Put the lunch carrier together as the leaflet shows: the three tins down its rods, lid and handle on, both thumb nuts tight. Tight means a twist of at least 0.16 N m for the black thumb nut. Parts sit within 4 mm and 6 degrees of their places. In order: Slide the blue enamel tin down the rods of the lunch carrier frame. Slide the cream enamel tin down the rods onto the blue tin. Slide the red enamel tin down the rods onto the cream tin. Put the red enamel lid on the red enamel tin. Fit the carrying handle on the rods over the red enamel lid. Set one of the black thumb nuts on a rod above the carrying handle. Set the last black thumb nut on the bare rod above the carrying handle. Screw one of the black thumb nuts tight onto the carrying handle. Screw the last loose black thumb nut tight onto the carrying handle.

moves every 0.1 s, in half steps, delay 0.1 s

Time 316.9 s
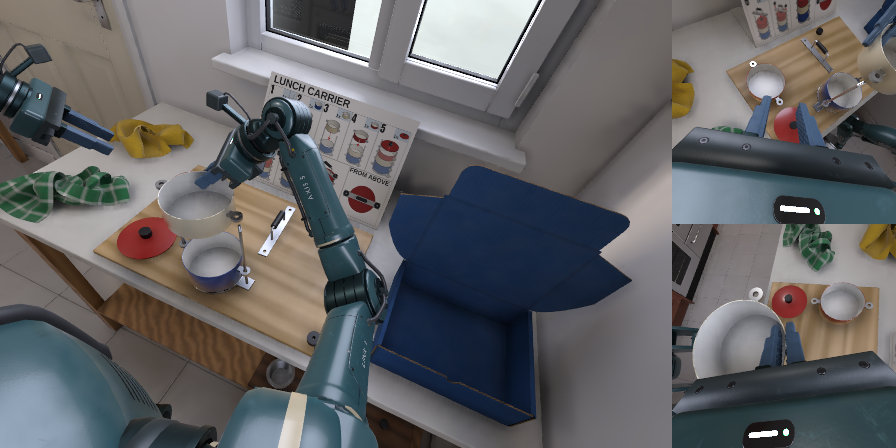C548 R454606360429570503504500600007e526611307 L408603377565571528538501408036e329578302

R502504501
hold
hold
R500500500
R500504500
R501508498500498500500
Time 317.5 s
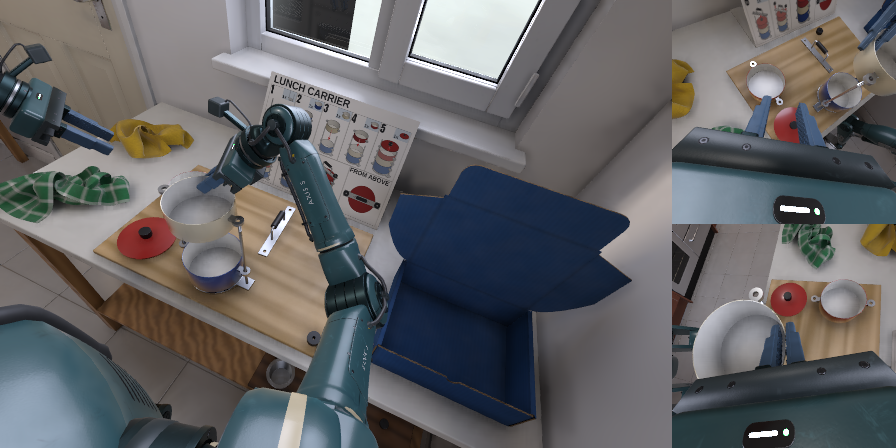C548 R455608360429570503504500600007e527612306 L408603377565571528538501408036e329578302

R503510499
R503510499e495510497
R500510500498500499500
R498510499
R500510500
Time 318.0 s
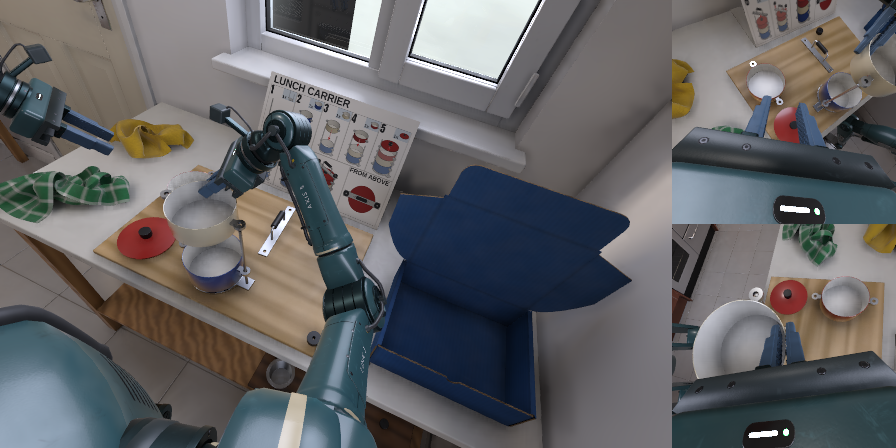C548 R455611360429571502503500600007e526614305 L408603377565571528538501408036e329579302

R503510499
hold
R500502500
hold
hold
R500516500
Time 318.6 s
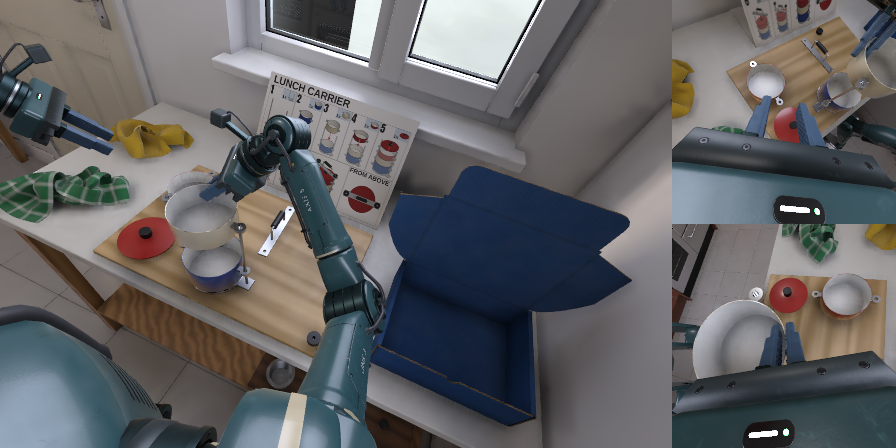C548 R455613360429571502503500600007e527615304 L408603377565571528538501408036e329579302

R500536500
R500554500
R500566500
R501568498
R501562498
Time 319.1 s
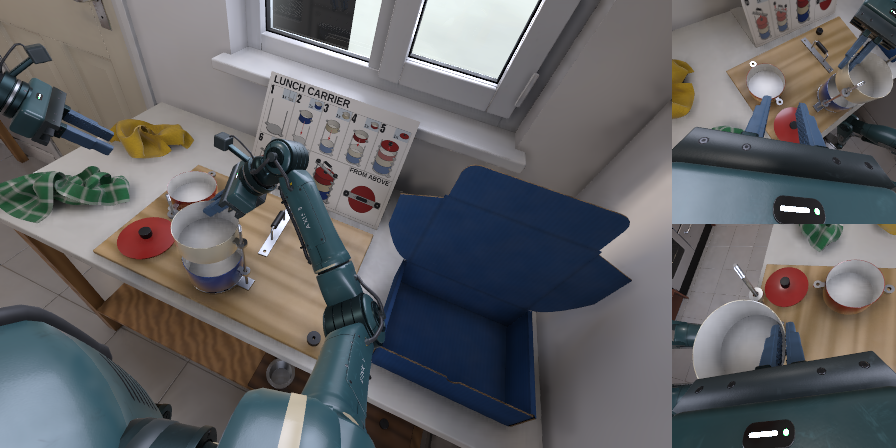C548 R455626360429571502503500600007e527620301 L408603377565571528538501408036e329579302

R500546500
R500530500
R500514500
hold
hold
R500500500
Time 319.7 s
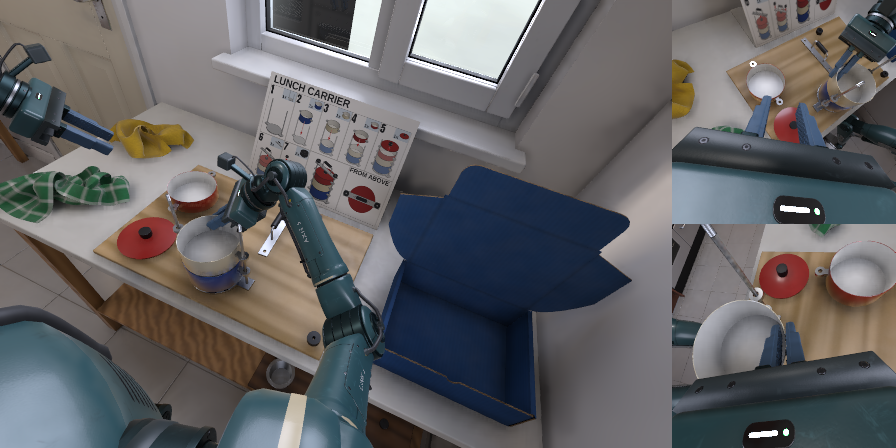C548 R455635360429571502503500600008e528623298 L408603377565571528538501408036e329579302

hold
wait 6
R500500500500500500528 L501502503500500500489
L506514513500502500500
L512528529
L518546545500504500500
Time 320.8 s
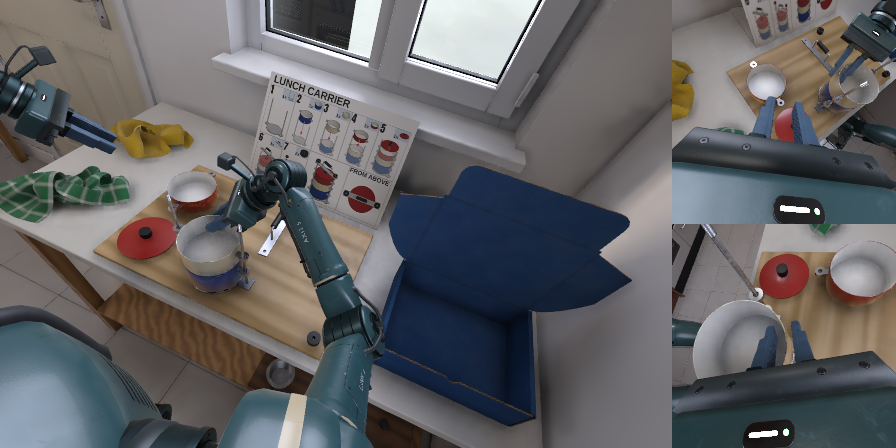C548 R455635360429571502503500600026e528624298 L409605379565571527538501407025e329579303

R500498500 L523558556500504500500
R504482501 L528566563500504500500
R512464500500504500500 L529570569500504500500
R526446505500514500500 L531572570502504501500
R538436511500526500500 L529570569502504501500
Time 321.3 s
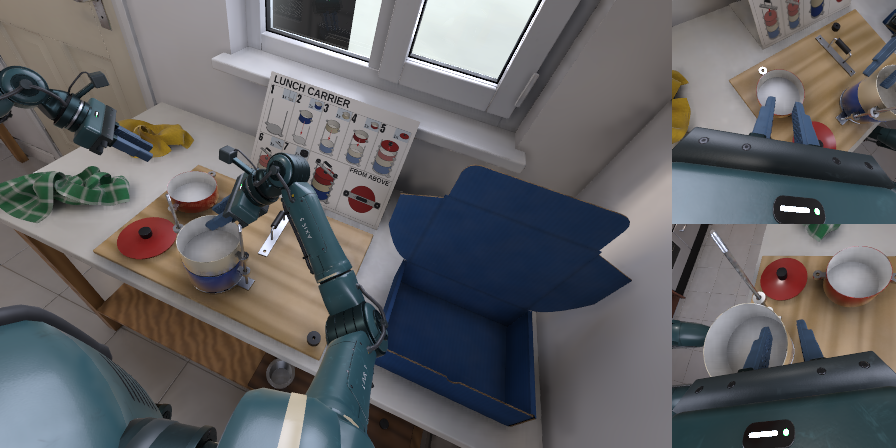C548 R457629360430571504506500600035e529622298 L416622396567570524534500406025e341586315

R554440516500532500500 L527564565502504501500
R566452519500534500500 L524558559500504500500
R577464521500536500500e538496482 L519544544
R582474520500536500500 L512528529502502501500
R586480515500536500500 L505512515
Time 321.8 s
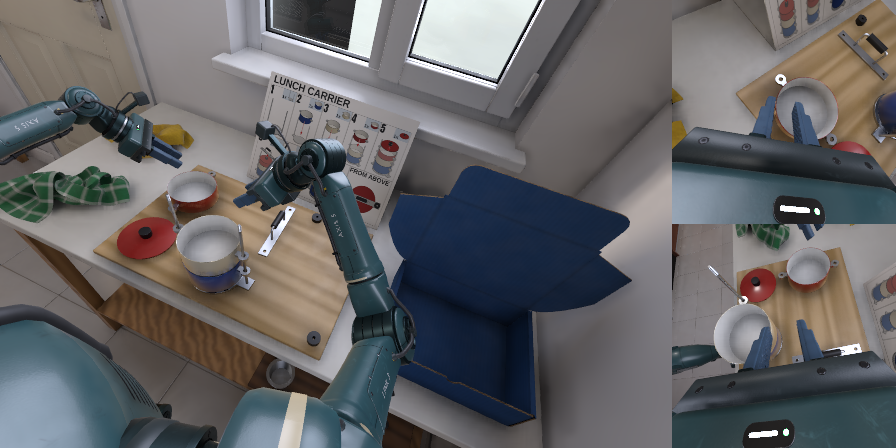C548 R474616365434571526537500593035e539619296 L423637411568570521530500405025e362593327

R587482509500536500500
R585482498500536500500
R583480487500536500500e542502461 L499500502
R580480473500534500500e541504455
R576480464500534500500e543502449
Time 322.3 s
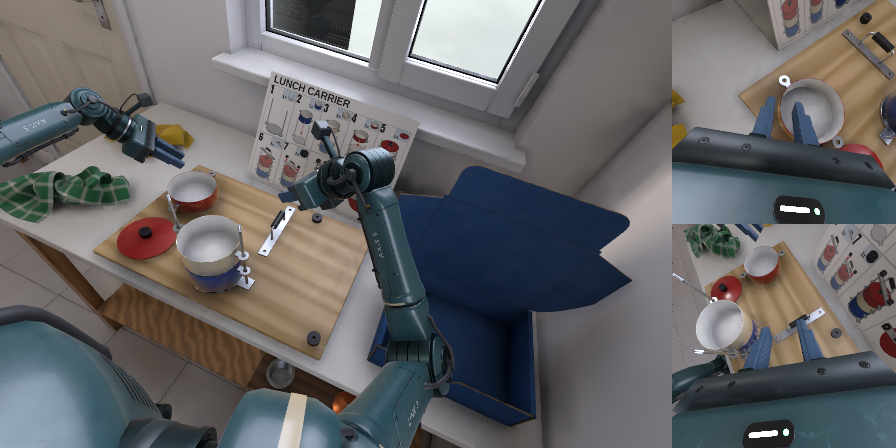C548 R498610364447571547566500575035e551619287 L423638412568570522530501404025e365593328

R571480453500536500500e543500445
R565482447500536500500e541498443
R560484448500534500500e536496445
R558484452498532499500e530494450
R547488461497524501500e523494460
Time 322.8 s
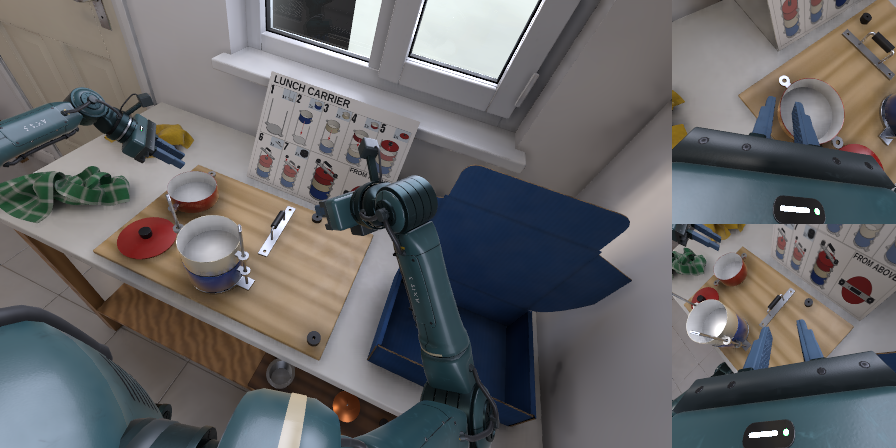C548 R516605350465570562587500549035e562619271 L423638412568570522530501404025e365593328

R530492472499516502500
R516496486500510500500
hold
hold
hold
L506510502
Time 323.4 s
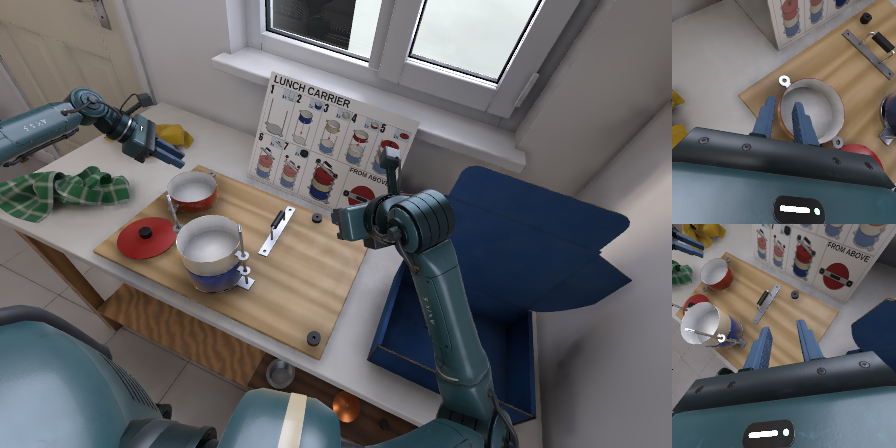C548 R522603345473570566592500539035e566618265 L423638412568570522530501405025e365593328

L512524503
L518536505498500499500
L520544506
L520544506
L519542508
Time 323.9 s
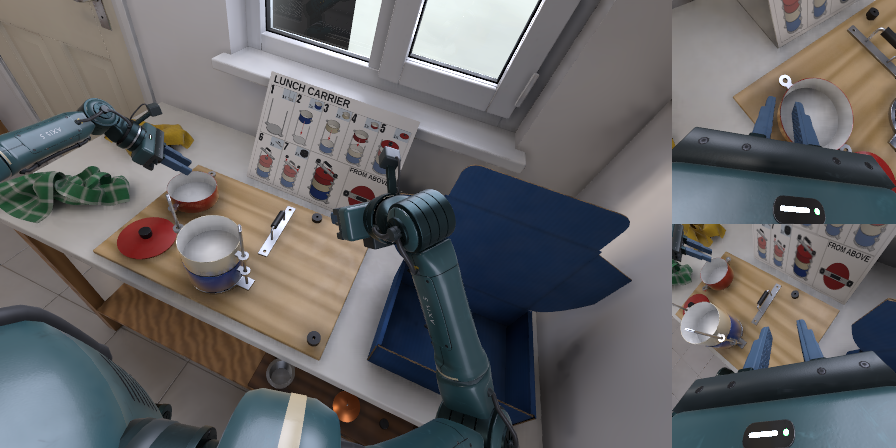C548 R522603345472570565592500539035e566618265 L427645413568570521530500404025e371596329

L516534505
L511524502
L503510502
hold
hold
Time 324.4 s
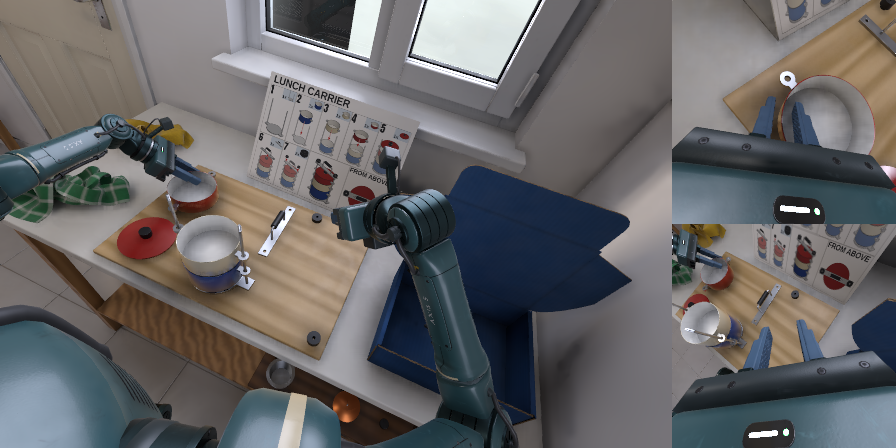C548 R522603345472570565592500539035e566618265 L430653414568570521530500405025e379599330

L500500500
L500500500500498500475
hold
hold
hold
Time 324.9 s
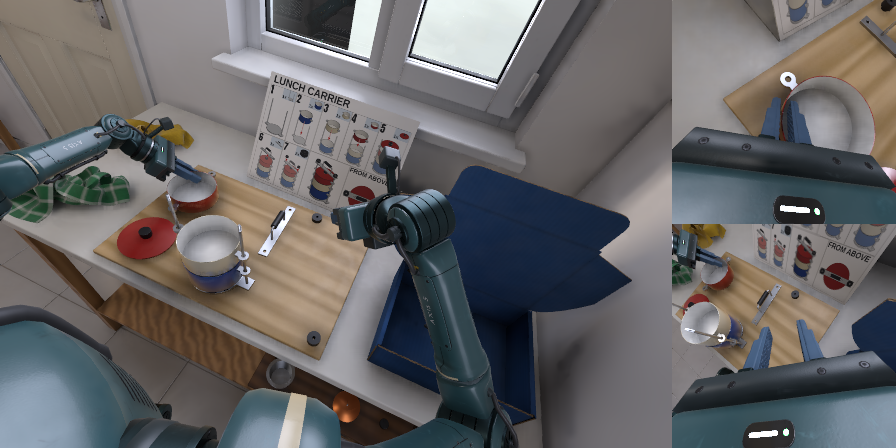C548 R522603345472570565592500539035e566618265 L430653414568570522531500405008e378599330

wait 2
L500498500
L500482500
L500460500500496500500
L504438498500486500500
L509426494500476500500
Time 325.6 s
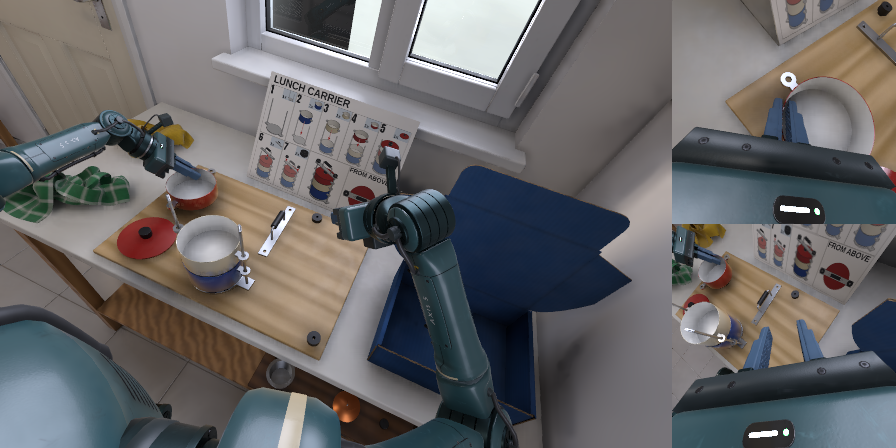C548 R522603345472570565592500539035e566618265 L430649414567570523532500405007e375598330

L514426485501470498500
L520430477499466497500
L528438468498466499500
L534444462498466499500e468444494
L537452457498466499500
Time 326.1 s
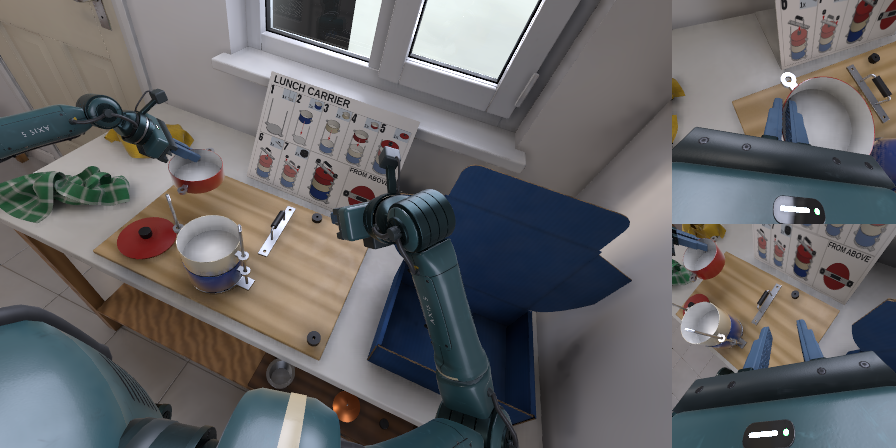C548 R522603345472570565592500539035e566618265 L434630410558570541557501418007e358588326

L540458452497466498500
L541466448497464498500
L539468447498464499500
L535466446498464499500
L530466443499464497500
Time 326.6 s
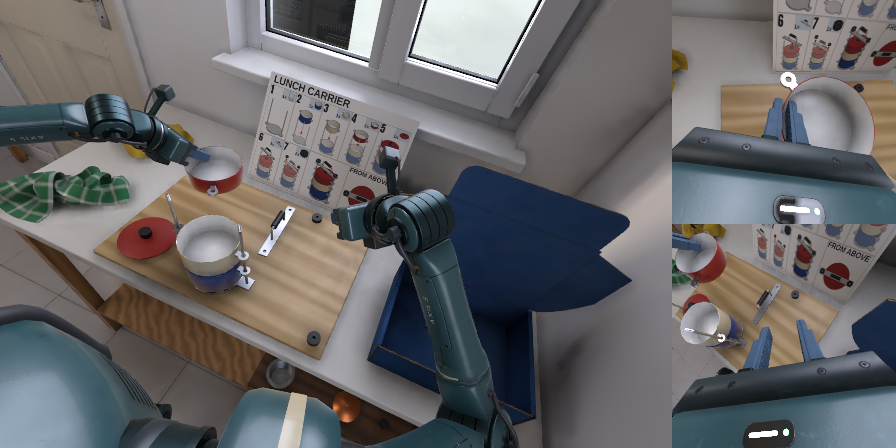C548 R522603345472570565592500539035e566618265 L445619396542570557580501441007e357577327

L522466440501464498500
L517466437500464500500
L509464434498464499500
L504466431498464499500
L497468431498466499500
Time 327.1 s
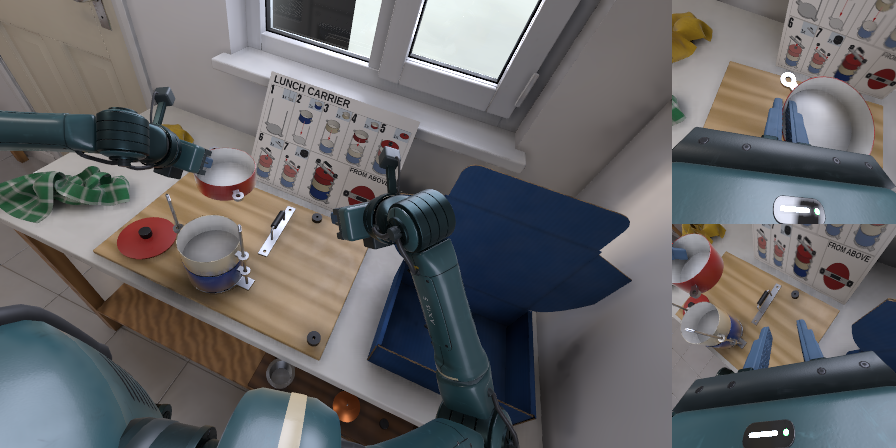C548 R522603345472570565592500539035e566618265 L450610379521570568596500471007e364573330

L493468431500466500500e538474511
L486470429500464500500e539468509
L485470428497464501500e543460507
L483472427497464501500e544444502
L483480427498464499500e547436497
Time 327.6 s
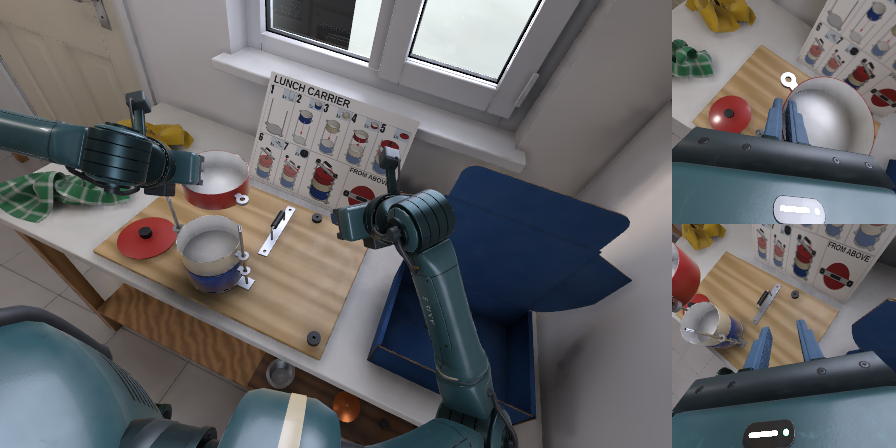C548 R522603345472570565592500539035e566618265 L447601360497570572600500504007e375565333

L485506435498468499500e541446496
L488534449497474501500e541464496
L494544470497484501500e531476496
L498536489e519484496
L499520497e507490497
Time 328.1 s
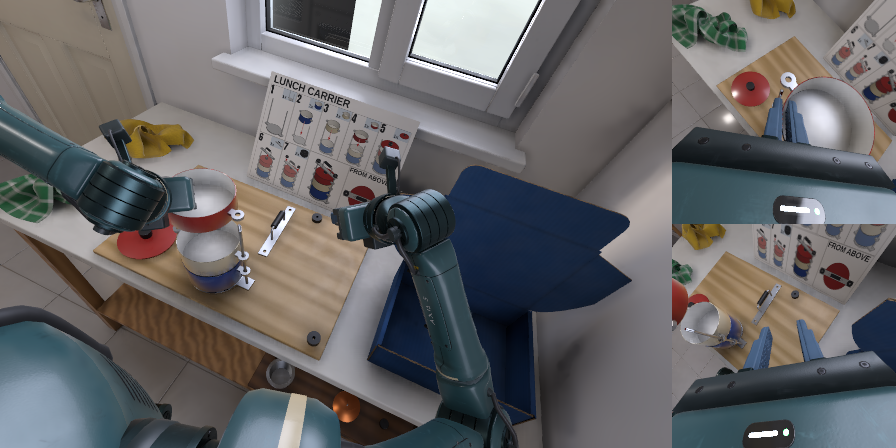C548 R522603345472570565592500539035e566618265 L444605345479570568596500529007e386553332

hold
hold
hold
L498502499501498498500
L499506497501496498500e506492499
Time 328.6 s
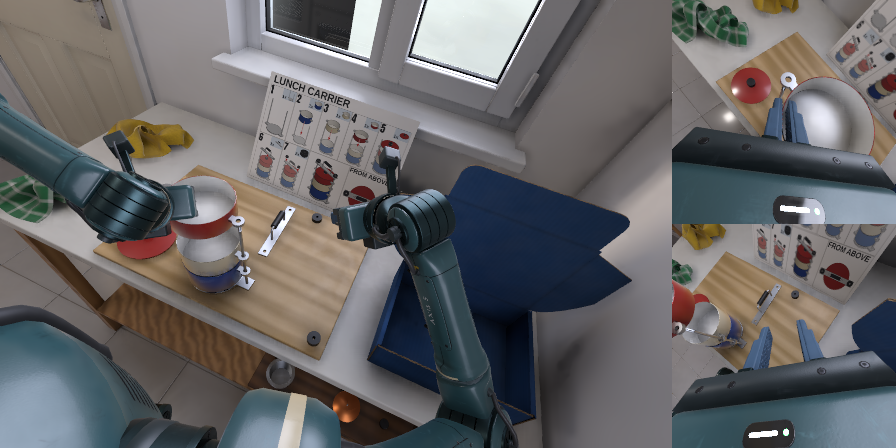C548 R522603345472570565592500539035e566618265 L444607344479570568596500529007e386552332

L499508497501496498500e509486497
L499508497499496497500e508486495
L499510497e503486495
L500510500e509488494
L502508501e508490495
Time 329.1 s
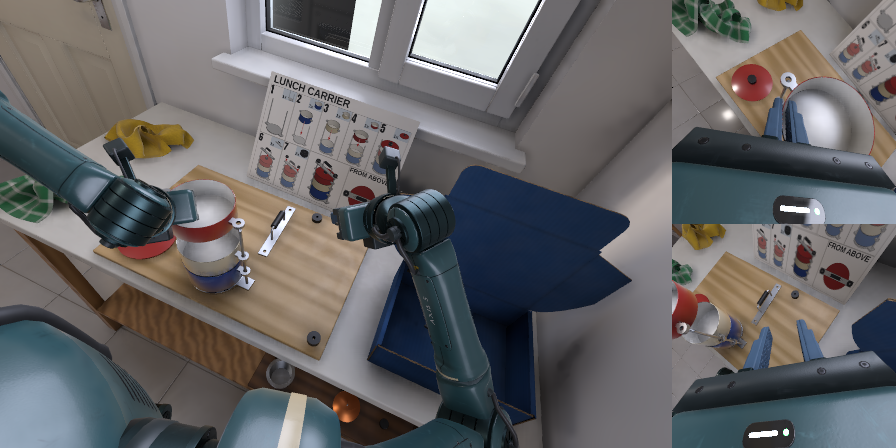C548 R522603345472570565592500539035e566618265 L444610344478571567595499532007e388549331

L500508500e505488496
L500508500e507494497
L500506500e506500499
L500504500e503502499
hold
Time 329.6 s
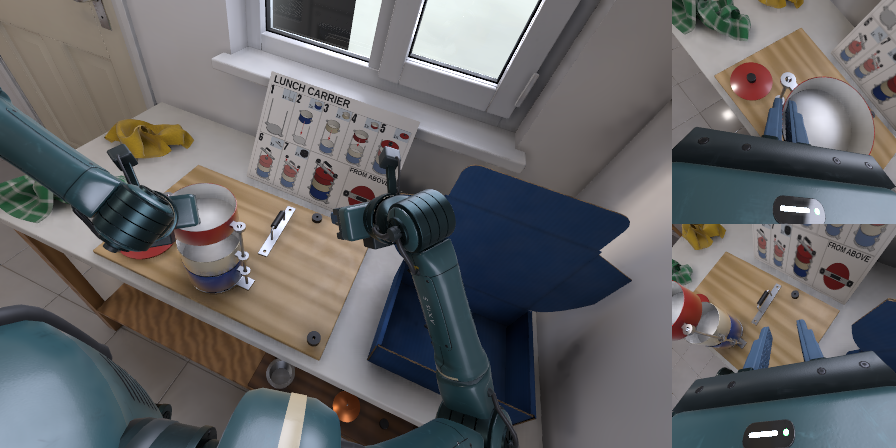C548 R522603345472570565592500539035e566618265 L444612344478571567595499532007e389547330

hold
L500500500
hold
L500508500
L500522500
L500536500
L500546500
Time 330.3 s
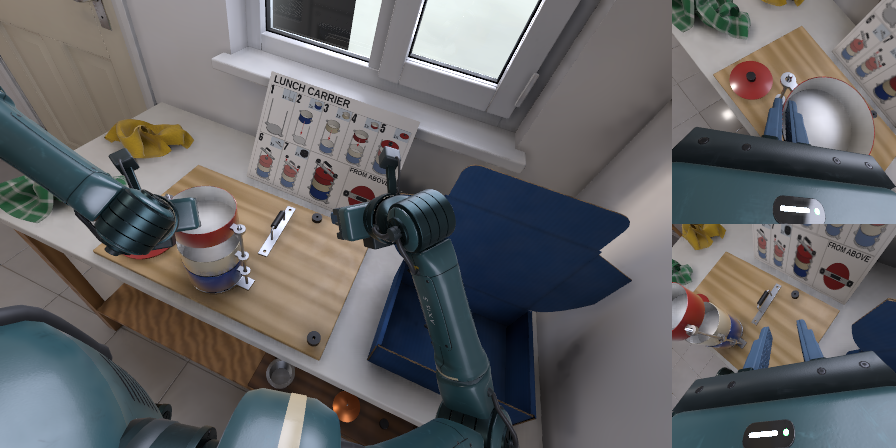C548 R522603345472570565592500539035e566618265 L444615344478571567595499532007e390548331

L501544498
L501534498
L500520500
L500506500
hold
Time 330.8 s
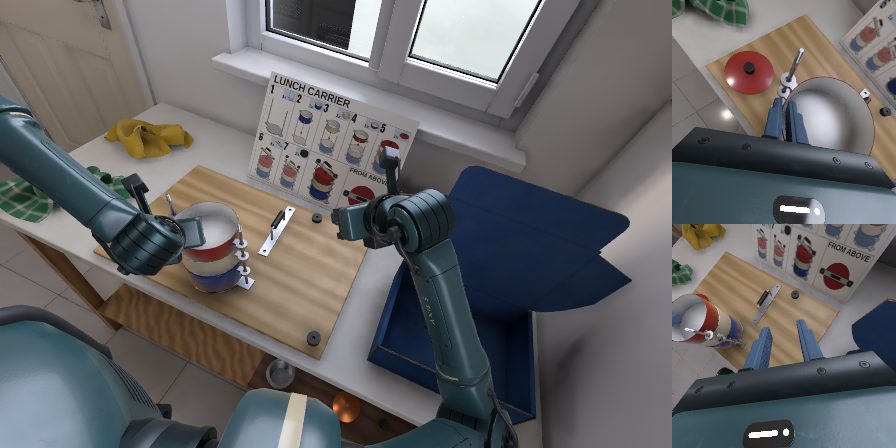C548 R522603345472570565592500539035e566618265 L444624344478571567595499532007e392554333

hold
L500500500
hold
hold
hold
L500500500500500500533
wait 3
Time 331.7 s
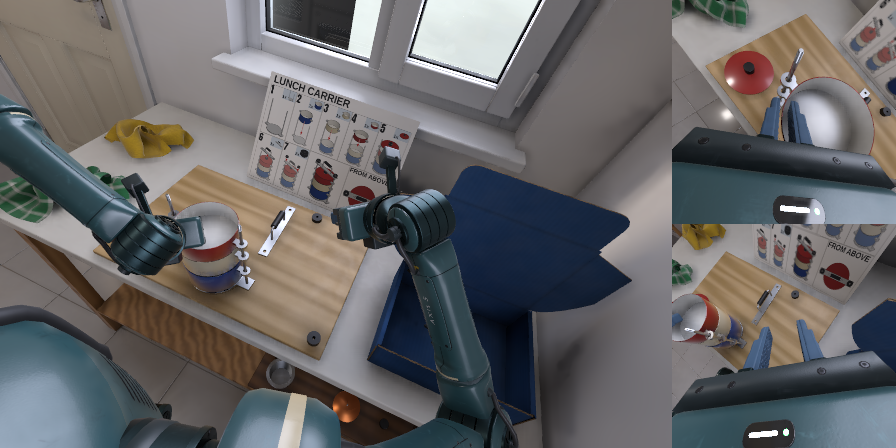C548 R522603345472570565592500539035e566618265 L444624344478571567595499532017e392554333

hold
hold
L500494500
L499478497
L501458496500504500500
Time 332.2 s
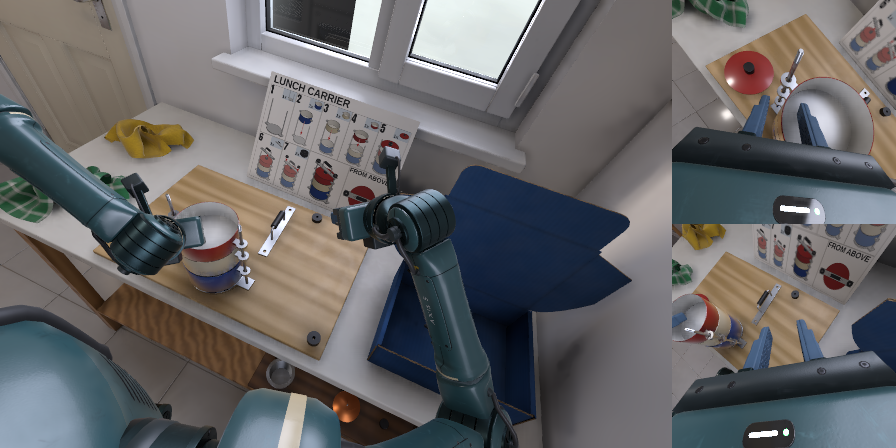C548 R522603345472570565592500539035e566618265 L444624344478571567595499532040e392554333

L497436498500510500500
L483424504497518501500
L461426513497522501500
R498500499 L440440523497526501500
L424464532497528501500
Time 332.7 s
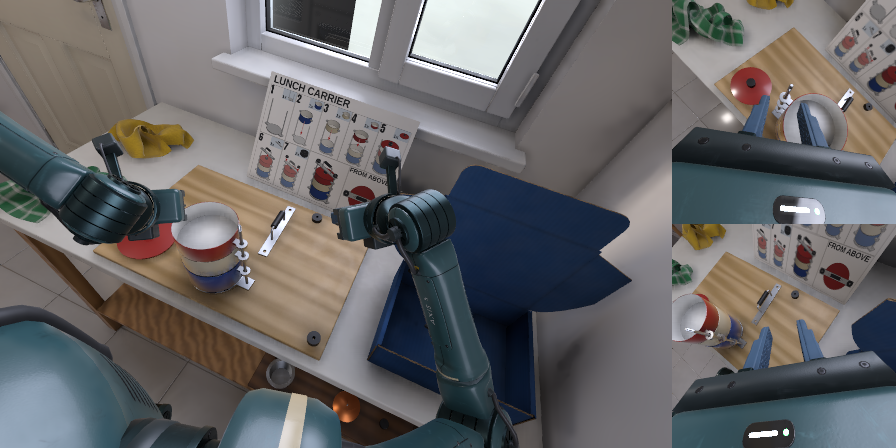C548 R522603345472570565592500539035e566618265 L440607345486572568598499520040e379545328

L417490536496526499500e361520443
L414514537496526499500e364538433
L422532535497528501500e382554433
L437558528497528501500e408562440
L454578520497526501500e433562452
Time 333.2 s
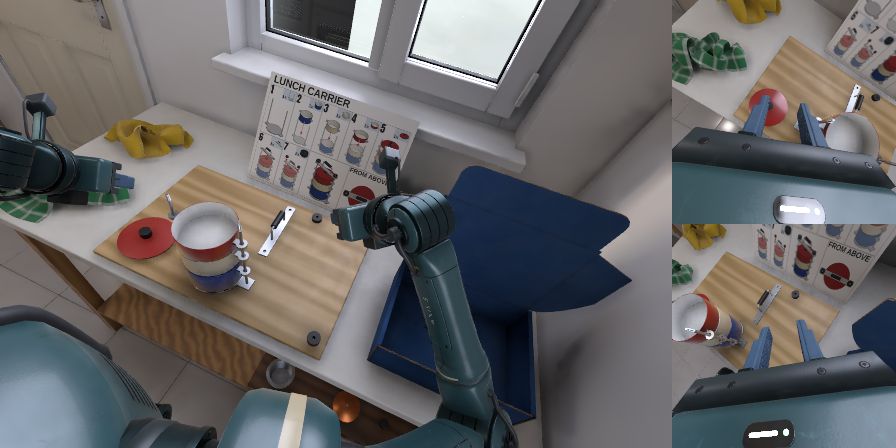C548 R522603345472570565592500539035e566618264 L418606354504574567600500494040e342552312

L475592510497526501500e460554469
L491596503497526501500
L500588500497524501500
L501574498498520499500
L502554497500514500500
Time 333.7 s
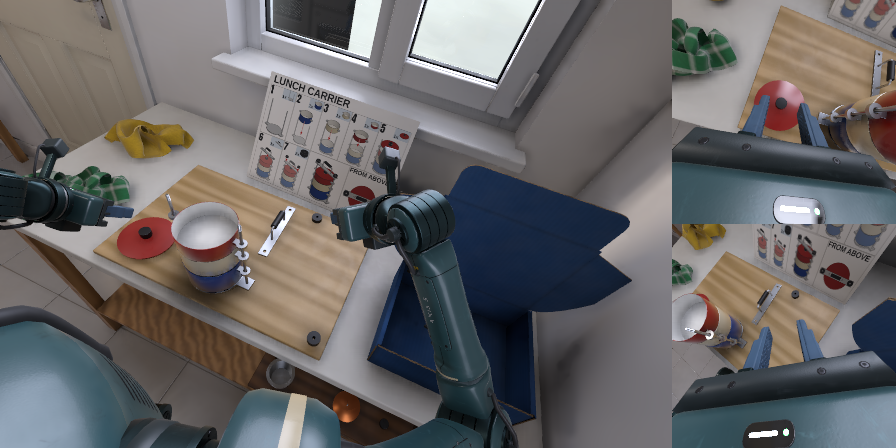C548 R522603345472570565592500539035e566618265 L412630357520576562595500470040e331566305

L501534498500508500500e498526499
L503514499
L500504500
hold
hold
L501510506499502502500
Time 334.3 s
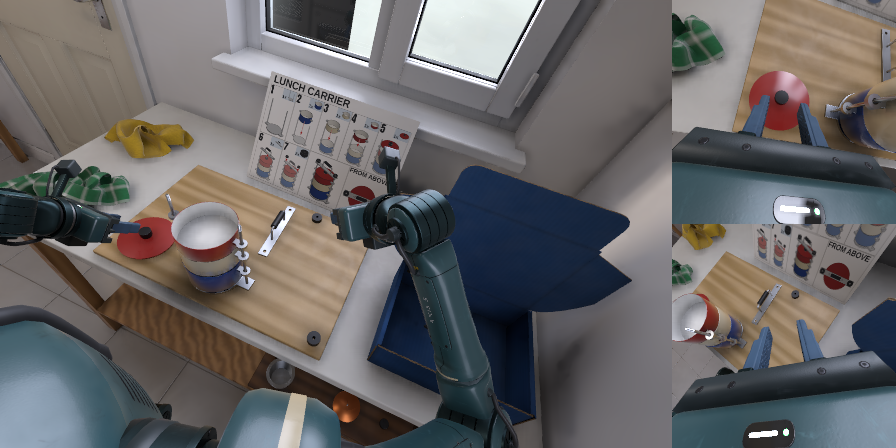C548 R522603345472570565592500539035e566618265 L412638357525576561593499463040e330572304

L504522512
L505536518
L507544522
L507544522
L507540519
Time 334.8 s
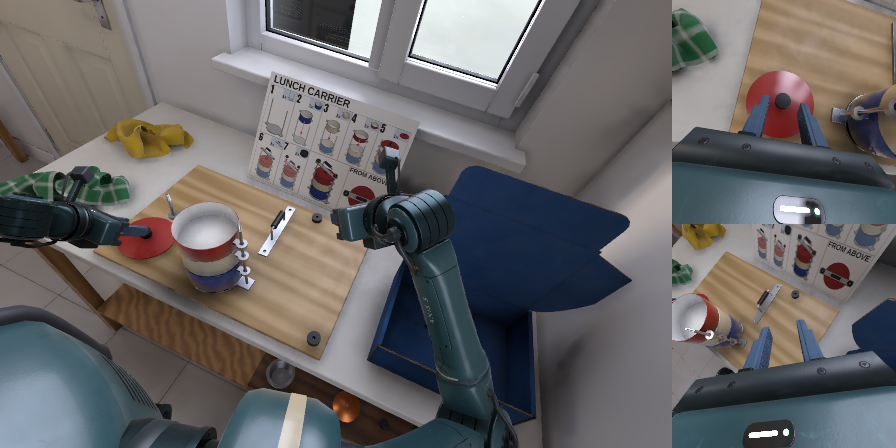C548 R522603345472570565592500539035e566618265 L413645361525576560593500462040e333574308

L506532513
L505522508e513504513
L502512504e509500508
L501504503499502502500
hold
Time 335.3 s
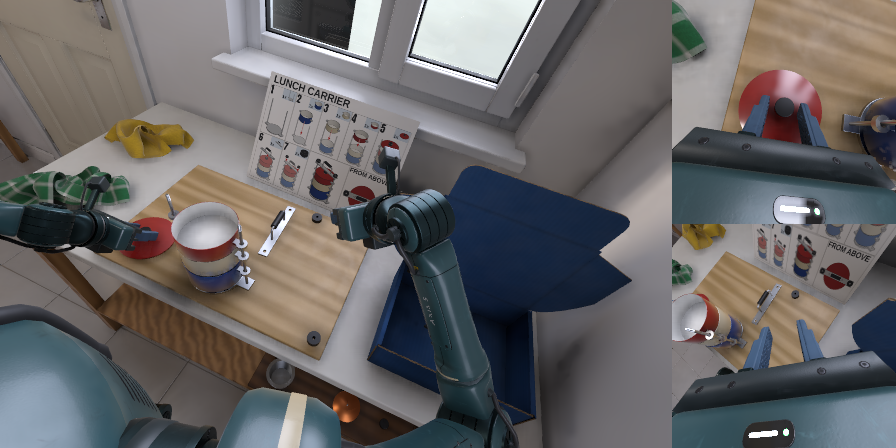C548 R522603345472570565592500539035e566617264 L415653364525576560593500462040e337577312

L498500499500500500500
hold
L500498500
L500498500500500500460
L500500500
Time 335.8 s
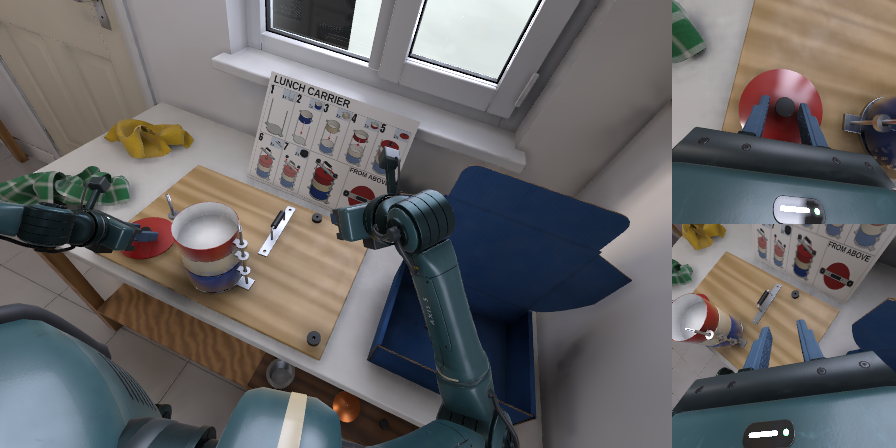C548 R522603345472570565592500539035e566617264 L415653364525576560592500462040e337577312

hold
hold
hold
hold
L500496500
L500478500
